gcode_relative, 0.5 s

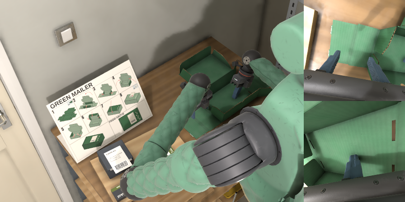R 663 -293 15, -7 40 -91, 14 -90 -41, 0. L 629 -63 85, 9 -7 -99, 16 -98 9, 70. Base. Camera -336 614 1515, 60 -28 -75, -49 -87 -7

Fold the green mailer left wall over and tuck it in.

T1 G91 G1 X-0.6 Y1.3 Z-0.9 A0.0 B0.0 C0.0 S0.1
T2 G91 G1 X0.0 Y43.0 Z-60.5 A0.2 B3.5 C0.0 S70.3
